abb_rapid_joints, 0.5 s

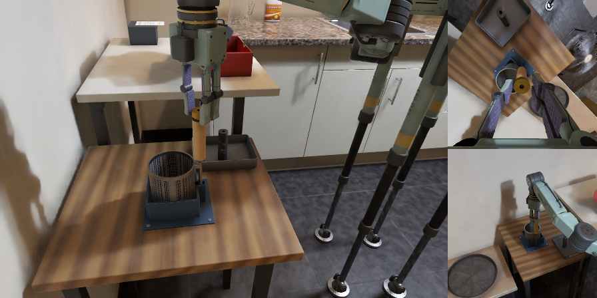R joints -72 110 88 56 -105 -102 -42, 693 430 239, -1 0 -100, -83 56 0, 36. Torso joints 619. Base. Camera 627 925 479, 3 -83 -55, -100 -6 3
MoveAbsJ [-72.2,109.6,88.2,56.2,-105.4,-102.5,-41.8], vmax, fine, tool0;
g_MoveTo 36.5;
Set_torso [618.9];
Set_base [0.0,0.0,0.0];

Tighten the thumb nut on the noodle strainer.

MoveAbsJ [-72.6,112.1,92.6,56.7,-110.1,-99.7,-107.8], vmax, fine, tool0;
Set_base [0.1,0.0,0.0];
